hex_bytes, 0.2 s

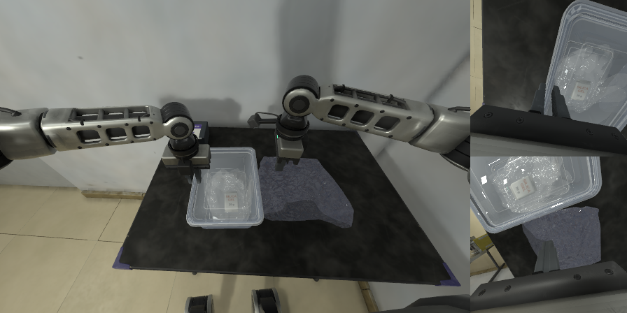R 123 373 300, -1 100 -1, 10 2 99, 0. L -121 423 292, 0 100 0, 100 0 2, 14. Base. Head -5 48. Camera 526, 0 74 67, 100 0 0

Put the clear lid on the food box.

800800800800800800FF08017FD7FB800800800BAB800800800800800
